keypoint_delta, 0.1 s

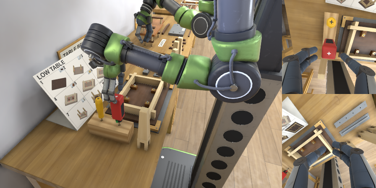R 17 382 991, 0 100 0, 76 0 66, 16, tips 0 -17 146, 12 17 147, -12 16 147. L -92 412 534, 0 100 -1, 30 1 95, 59, tips 0 38 145, 12 -38 146, -12 -37 146. Base. Camera 1413, 0 61 79, 100 0 0

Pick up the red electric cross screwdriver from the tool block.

R500500500503500503496500497t500500500i500500500m500500500 L499529501502500503499500495t500500500m500500500 B500500500
